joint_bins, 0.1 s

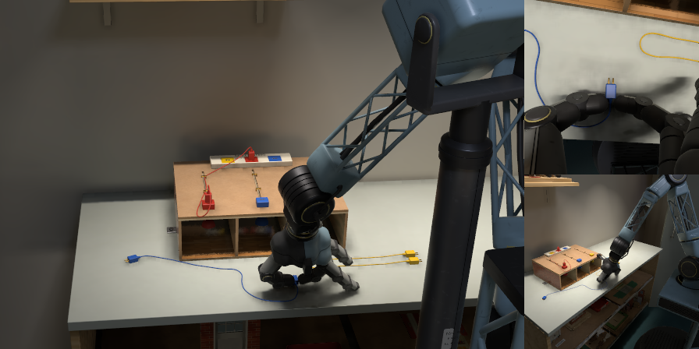R joints 19 26 63 135 107 -41 10, 518 231 17, 38 -7 -92, -2 -100 7, 7, tips 0 -17 158, 30 114 165, 0 13 160, -30 111 168. Torso joints 381. Base. Camera -853 616 985, 87 -19 -45, -21 -98 2

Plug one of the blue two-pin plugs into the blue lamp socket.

131 126 131 127 132 128 124 0 128 128 128 128 127 128 128 128 128 128 128 128 128 128 128 128
